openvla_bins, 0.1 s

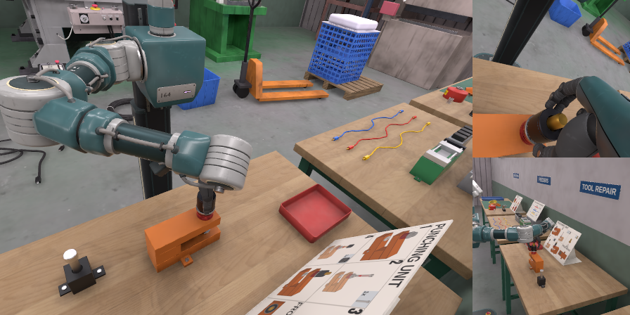R -69 94 583, -14 78 61, -11 -63 77, 49, tips 15 15 124, 23 79 125, 6 79 125, -10 40 66, -22 39 59. Base. Camera 593, 14 -78 -61

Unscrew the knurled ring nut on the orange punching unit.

128 128 128 122 159 153 131 128 128 128 128 128 128 128 128 128 128 128 128 128 128 128 128 128 128
